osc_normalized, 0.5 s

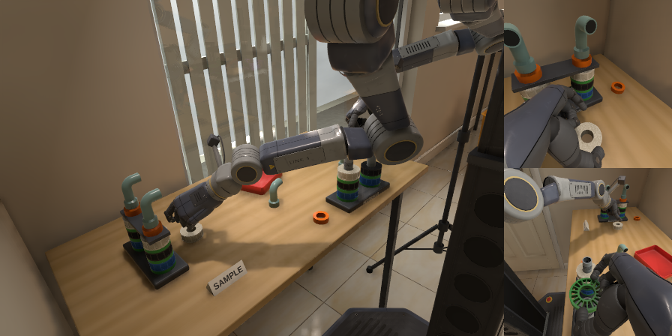R 223 -125 163, -56 22 -80, 36 93 1, 31, tips 16 16 109, 16 78 110, 6 45 63, -10 43 56, -22 42 51. L 434 355 68, 59 -11 -80, -19 -98 0, 43, tips 15 -7 119, 15 -86 120, 6 -44 74, -10 -40 66, -21 -39 60. Base. Camera -208 634 534, 70 -54 -46, -65 -76 -9

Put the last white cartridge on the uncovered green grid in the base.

[-0.007, -0.050, -0.042, -0.001, -0.001, 0.011, 0.68, 0.000, 0.000, 0.000, 0.000, 0.000, 0.000, 0.000, 0.000, 0.000, 0.000, 0.000, 0.000, 0.000, 0.000, 0.000, 0.002, 0.008, -0.013, 0.001, -0.001, 0.019, 0.10, 0.000, 0.000, 0.000, 0.000, 0.000, 0.000, 0.000, 0.000, 0.000, 0.000, 0.000, 0.000, 0.000, 0.000, 0.000, 0.000, 0.000, 0.000]
